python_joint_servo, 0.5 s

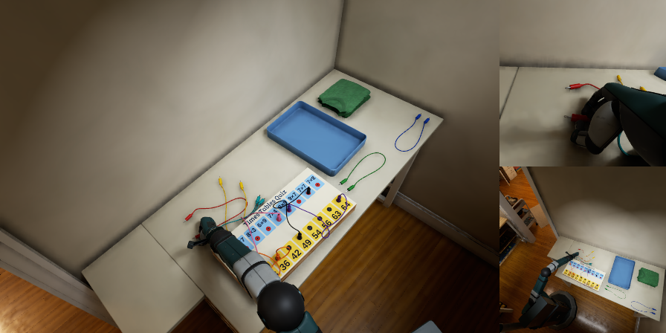R joints 83 50 81 5 40, 181 -721 -2, 42 -19 -89, -41 -91 0, 6, tips 18 32 107, 18 62 108, 6 43 74. Torso joints 486. Base. Camera 185 -127 1098, -23 -57 -79, -88 46 -8
arm.servo_j([1.451, 0.872, 1.408, 0.080, 0.706])
arm.gripper.move(0.006)
arm.move_thumb(0.018, 0.032, 0.107)
arm.move_index(0.018, 0.062, 0.108)
arm.move_middle(0.006, 0.043, 0.074)
torso.move(0.486)
base.move(0.000, 0.000, 0.000)

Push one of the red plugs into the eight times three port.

arm.servo_j([1.456, 0.863, 1.471, -0.031, 0.825])
arm.gripper.move(0.008)
arm.move_middle(0.006, 0.044, 0.073)
